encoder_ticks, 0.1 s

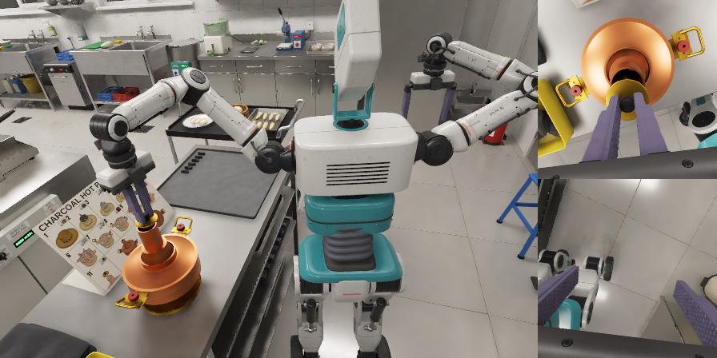R joints -16 115 54 118 -50 106 -131, 299 -309 329, 0 0 -100, 0 -100 0, 128. L joints 160 42 28 91 46 90 -97, -166 574 322, 0 0 -100, 89 -46 0, 19. Torso joints 378. Base. Camera -802 177 859, 82 7 -57, 3 -100 -8
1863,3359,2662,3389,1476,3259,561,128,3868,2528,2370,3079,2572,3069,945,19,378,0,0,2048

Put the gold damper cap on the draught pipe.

1863,3358,2662,3389,1476,3259,561,128,3854,2535,2394,3075,2583,3066,961,0,378,0,0,2048
